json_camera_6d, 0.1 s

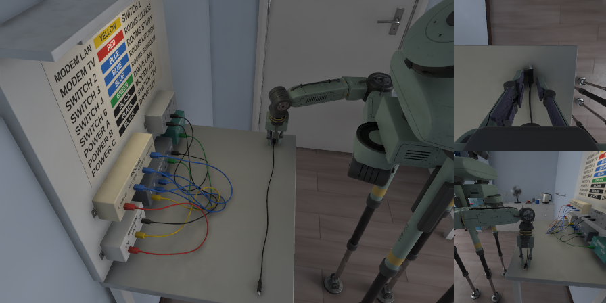R 196 -49 1362, 4 55 83, 99 11 -12, 24. Base. Camera 894, 0 -75 -67
{"arm": {"position": [0.196, -0.049, 1.362], "rotation": [0.162, -0.828, 0.537, 0.986, 0.113, -0.124], "gripper": 0.024}, "base": [0.000, 0.000, 0.000]}

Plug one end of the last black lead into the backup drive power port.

{"arm": {"position": [0.196, -0.049, 1.363], "rotation": [0.163, -0.828, 0.537, 0.986, 0.113, -0.125], "gripper": 0.000}, "base": [0.000, 0.000, 0.000]}
